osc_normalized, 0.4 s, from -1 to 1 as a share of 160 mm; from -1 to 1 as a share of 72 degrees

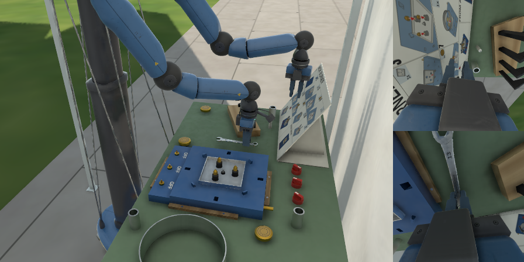R 464 87 41, 0 0 -100, -9 100 0, 12. L 601 305 183, 0 0 -100, -100 1 0, 21. Base. Camera 735 -1004 768, -35 78 -52, 91 40 -1

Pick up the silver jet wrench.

[-0.203, -0.485, 0.288, 0.000, -0.001, -0.232, 1.00, 0.000, 0.000, 0.000, 0.000, 0.000, 0.000, 0.55, 0.000, 0.000, 0.000]
